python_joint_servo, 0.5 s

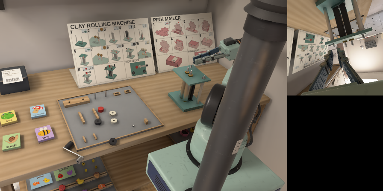R joints 56 76 3 38 51 112 52, 503 -318 193, 28 89 -35, -95 30 0, 16. Torso joints 417. Base. Camera -280 430 698, 70 -43 -57, -47 -88 9
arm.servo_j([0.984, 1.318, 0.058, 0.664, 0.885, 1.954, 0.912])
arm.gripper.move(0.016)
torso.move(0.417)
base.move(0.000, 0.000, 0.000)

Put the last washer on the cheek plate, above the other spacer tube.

arm.servo_j([0.968, 1.276, 0.057, 0.763, 0.879, 1.905, 0.873])
arm.gripper.move(0.012)
